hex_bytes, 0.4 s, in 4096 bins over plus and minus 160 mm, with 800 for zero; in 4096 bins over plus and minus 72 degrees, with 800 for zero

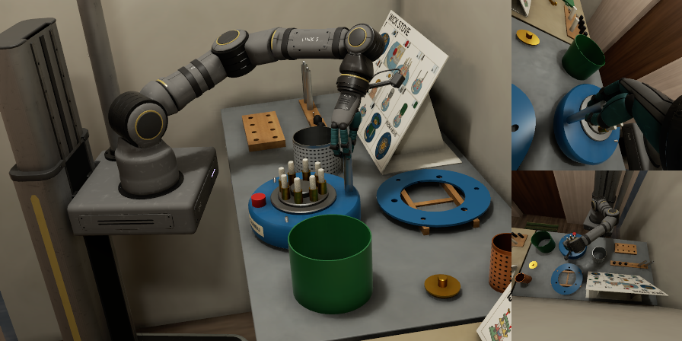R 122 585 1167, 0 100 0, -61 0 -79, 10, tips 12 27 105, 21 49 106, 5 50 105. Base. Camera 734, -5 46 89, 99 10 0

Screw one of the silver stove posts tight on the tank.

8068037FE8057FF421D1D7C8727843819880825802866826800800800
